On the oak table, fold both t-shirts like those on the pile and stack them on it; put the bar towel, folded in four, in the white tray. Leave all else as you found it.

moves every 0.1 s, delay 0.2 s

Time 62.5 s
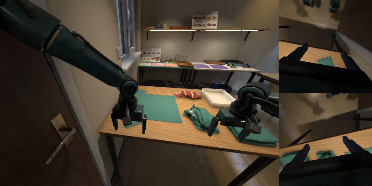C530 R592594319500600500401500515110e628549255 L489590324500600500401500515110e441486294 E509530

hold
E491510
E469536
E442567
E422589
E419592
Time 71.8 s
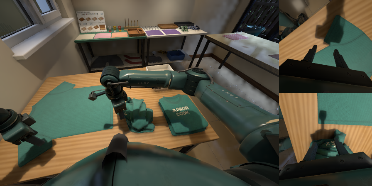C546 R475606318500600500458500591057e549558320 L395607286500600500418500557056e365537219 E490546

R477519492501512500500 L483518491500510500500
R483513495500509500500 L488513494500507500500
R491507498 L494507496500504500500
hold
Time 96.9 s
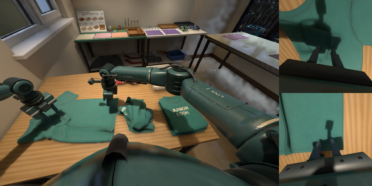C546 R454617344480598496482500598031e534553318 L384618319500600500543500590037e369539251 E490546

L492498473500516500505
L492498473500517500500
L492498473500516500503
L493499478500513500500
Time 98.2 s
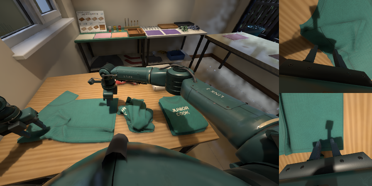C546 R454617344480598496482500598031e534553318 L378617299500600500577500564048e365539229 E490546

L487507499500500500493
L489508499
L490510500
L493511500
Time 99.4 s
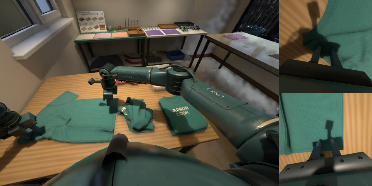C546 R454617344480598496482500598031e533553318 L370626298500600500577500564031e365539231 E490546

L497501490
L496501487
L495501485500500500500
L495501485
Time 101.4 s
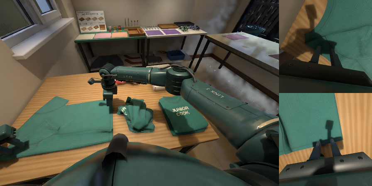C546 R454617344480598496482500598031e533553318 L365620282500600500576500565031e366539212 E490546

R500501499501500495500 L507490542500489500500
R501501499501501495500 L507494549500488500500
R500501500501501496500 L507496551500489500500e502497551
R500501500501500496500 L507498550500489500500e506496550
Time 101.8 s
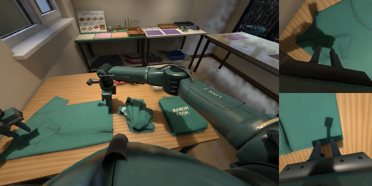C546 R454617344485599497483500598031e531553317 L367613298500600500567500574031e365538224 E490546

R501501500501499495497 L506500548500489500497e510498548
R500501499501500495500 L506503546500489500500e513500545
R500501499501500495500 L506506545501490500500
R501502499501500496500 L506509545501490500500
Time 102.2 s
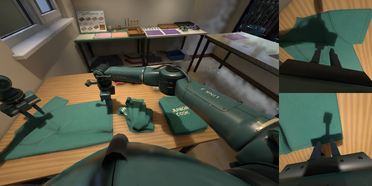C546 R454617343492600499483500598028e527552316 L370613320500600499553501585028e368537246 E490546

R501502499500500496500 L505510544500490500500
R501501500500500496500 L504510536500492500500
R500501500 L503508525501494501500
L500504512501497501500
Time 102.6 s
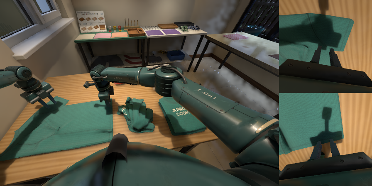C546 R454618343498600499483500599028e523551314 L372617339501600499540501592028e377540266 E490546

R500500499500500499500 L500501504
hold
R500500500
hold
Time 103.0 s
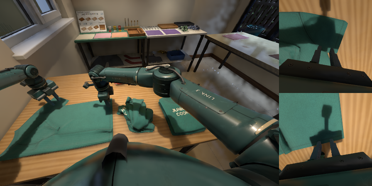C546 R454618343500600500483500598028e522551314 L373618344500600500536500593028e381543273 E490546

hold
L499499500
L498499500
hold
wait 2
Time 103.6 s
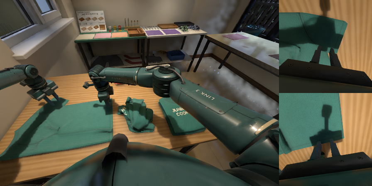C546 R454618343500600500483500598028e522551314 L372618344500600500536500593028e381543273 E490546

B504500500
B516500500
B528500500
B530500500
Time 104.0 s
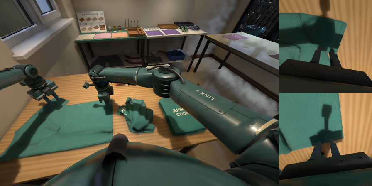C546 R454618343500600500483500598028e522551313 L372618344500600500536500593028e381543272 E490546

B521500500
hold
hold
hold
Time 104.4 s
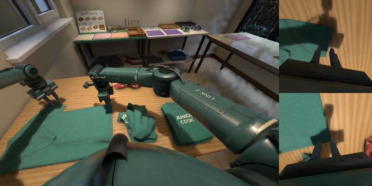C546 R454619343500600499483501598028e522551313 L372618344500600500536500593028e382543272 E490546

hold
hold
hold
R499502500 L498502499
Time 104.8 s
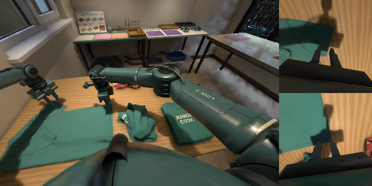C546 R454618343500600500483500598028e522551313 L372618344500600500536500593028e381543273 E490546

R499505501 L496506499
R499509501 L495510499
R498511501 L495512499
R498512501 L497513500
R500512501 L499513500
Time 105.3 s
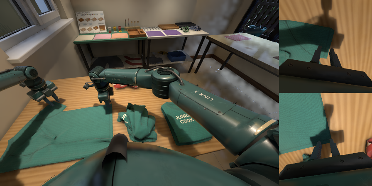C546 R454620343500600500483500598028e521552313 L371621344500600500536500593028e382544273 E490546

R500510500 L500511500
R500507500 L499508500
hold
L500503500
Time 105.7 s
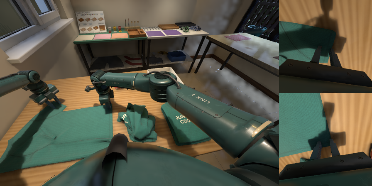C546 R453625344500600500483500598028e519555311 L370626344500600500536500593028e383547274 E490546

R500505500
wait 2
R500505499500500500496 L499503499500500500495
R500505498500500500490 L499503498500500500490
R501505498 L499503497
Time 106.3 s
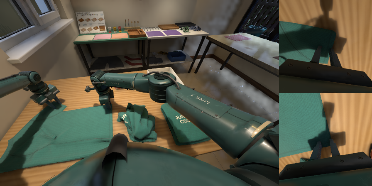C546 R453625344500600500483500598028e518555311 L370626344500600500536500593028e383547274 E490546

R501505498500500500496 L499503497499500500496
R501505497 L498503497
R501505498500500500493 L498503497499500500493
R501505497500500500493 L498503497500500500493
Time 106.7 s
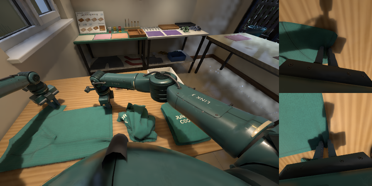C546 R453625343500600499482501598014e519555312 L370626343500600500536500593014e382547273 E490546

R501505498 L498503497
R501505498 L498503497
R501505497 L498503497
L499503497
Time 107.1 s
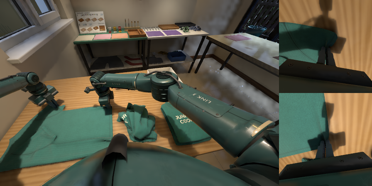C546 R453625342500600500482500598005e520555312 L369626342500600501536499593005e381547272 E490546

L499503498
R501505499 L499503499499500500500
L499503499499500500495
hold
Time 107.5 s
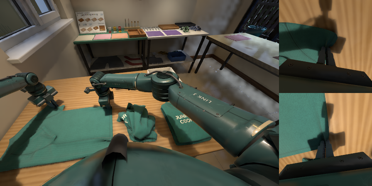C546 R453625341500600500483500598005e521555313 L369626341500600501536499593005e381547271 E490546

hold
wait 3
R501502498500500499500 L500497498499499500500
R501498497501500500500 L500490496499497500500
R501493497502500500500 L501482493500496500500
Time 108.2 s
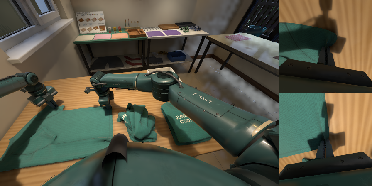C546 R454625341500600500483500598005e521555313 L369626341500600500536500593003e381547271 E490546

R500488496503500500500 L502476491501495500500
R500487495503500501500 L501474489501494500500e488484483
R501488494503500501500 L502475488501494500500e489484483
R501488493504500501500 L503476486502493501500
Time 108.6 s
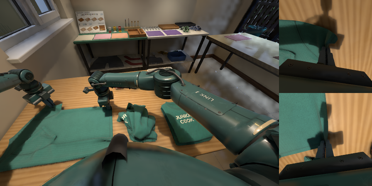C546 R454622339500600503482497598005e523553314 L369619338499600500531500595003e377543267 E490546

R501488492505500501500 L503477484503492502500
R501490490505500501500 L503480482503492502500
R502491490504501501500 L503482481503492501500
R502493489504500501500 L504484480503491501500
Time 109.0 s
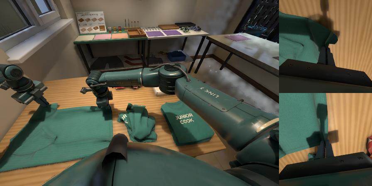C546 R454618336498600509483491598005e527550316 L371609332497600504521497598003e372538257 E490546

R502493490505500500500 L504487479504490502500
R502494488506500501500 L504489477504489503500
R502495487506500501500 L504490475504489502500
R502496487505500501500 L505492474504489502500
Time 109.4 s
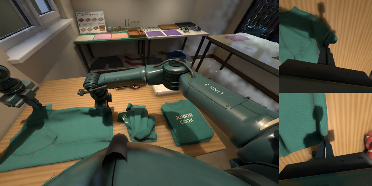C546 R455614332497599516483484597005e530547318 L372602324494599509508492599003e368535245 E490546

R502497488505500501500 L505495474505489502500
R502498488506500501500 L505497475505490502500
R502500487506500501500 L504500475505490501500
R502502487506500501500 L504504475505490501500
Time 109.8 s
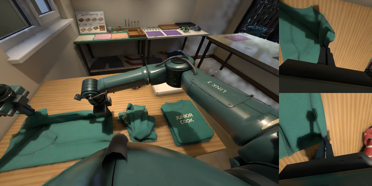C546 R456612326495597525483475595005e531545319 L374598312488598514491484598003e365536231 E490546

R502503488506500501500 L505508474506490502500
R502504488506500501500 L505511474506490502500
R501505488506500501500 L504512476506490501500e505506471
R501506489506500501500 L503513477506489501500e506507473
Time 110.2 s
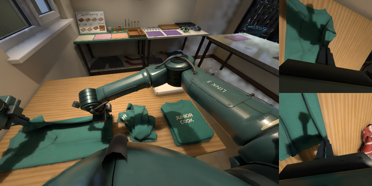C546 R457613320494594534484466592005e531544318 L377600301483596521477476594003e365538218 E490546

R502506490506500501500 L503513478506489501500e506505475
R502506490506500501500 L504514480506490501500e506503478
R501507490505500501500 L504516482506491500500
R501508491505500500500 L503518483507491500500
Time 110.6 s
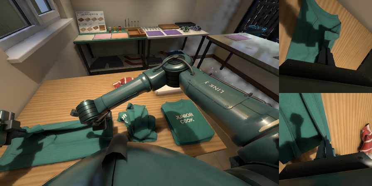C546 R458614316492590543485457589005e529544318 L378604291477594527463466587003e368539206 E490546

R502508492505500500500 L503520483507491500500
R501509492505500501500 L503522484507492500500
R501510493505500501500 L503523486506492500500
R501508495504500501500 L502520490505493500500
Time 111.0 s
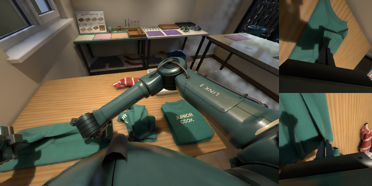C546 R459618312492586550485450585005e526546316 L380612283472590533452458577003e370540198 E490546

R500505497503500501500 L502515493504495500500
R500503498 L501508496502497500500
hold
hold
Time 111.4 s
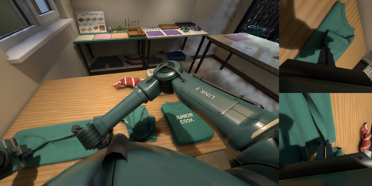C546 R459621309490583555486444582005e523548315 L381621278469587537445451568003e371539196 E490546

hold
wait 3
L500500500500500500510
R500500500500500500503 L500499500500500500505
R500499500500500500516 L500499500500500500512
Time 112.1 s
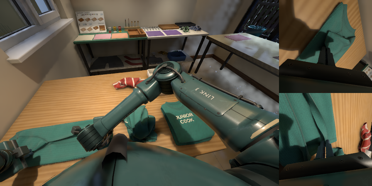C546 R459622309490583555486444582005e523548315 L381621278468587537444451567004e371539197 E490546

R500498500 L500499500
R500498500500500500513 L500499500500500500514
L500499500
R500498500 L500498500
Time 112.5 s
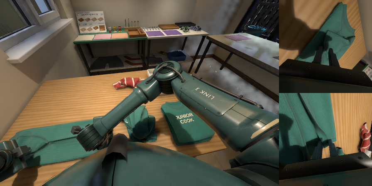C546 R459621309490583555486444582025e523548315 L381621278468587537444451567025e371539196 E490546

R501496497 L501496498
R502494494 L502494496
R502490491498501500500 L504491495499501499500
R502487489496502501503 L506489496497502499500
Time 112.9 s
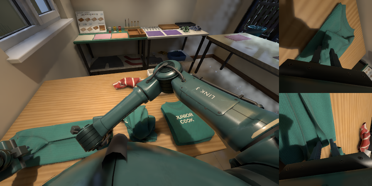C546 R459620308490583555486444582028e523548315 L381620277468587537444451567028e371539196 E490546

R502485489494504501500 L507487496494503498500
R503485489491507501500 L507485497491505496500
R503485489490507502500 L508484498490506495500
R503485491490507502500 L508485498491506496500
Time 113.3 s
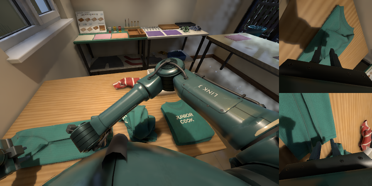C546 R460614304492586550491450586031e524546316 L384614275472590532446458572028e372539193 E490546

R502488493492506502500 L507487499493505497500
R502491495495504501500 L505490499495503498500
R501495497497502500500 L502495500497501499500
hold
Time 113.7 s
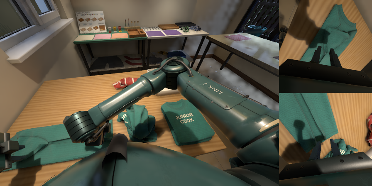C546 R461608300493592538501462592031e527545317 L387608275480595523450470581028e372538194 E490546

L500500500
hold
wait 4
L501501500
hold
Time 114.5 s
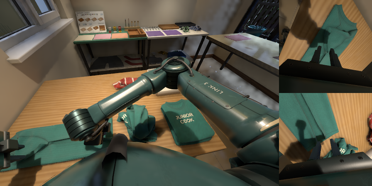C546 R462607300494593537502463593031e528545317 L387607275480596521450472582028e371538195 E490546

L500500500
hold
R501500500500501501500 L499499504499502499500
R501500500499504502500 L499498511498506499500
R502501501498509502500 L499498520497510499500
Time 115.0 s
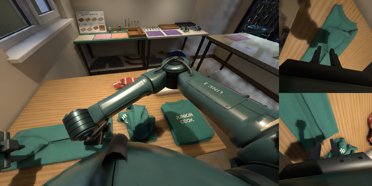C546 R462607300494593537502463593031e528545317 L388607275480596521450472582028e371538195 E490546

R502501501497513503500 L499497527496514499500
R502501501497514504500 L500497532495517499500
R503501501497514505500 L502497532494518499500
R503501501497515505500 L503497531494518498500
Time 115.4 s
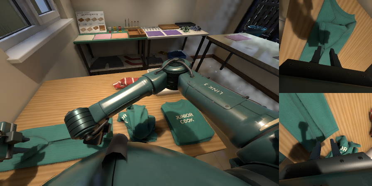C546 R462607300495593535514466593031e529547317 L387606283485597519462476589028e368538204 E490546

R502501501497515504500 L504498530495518498500
R502501500497514504500 L506499528495517498500
R502501500497514505500 L508499527495517499500
R501501501497515505500e503504500 L509499526495518499500e502495535
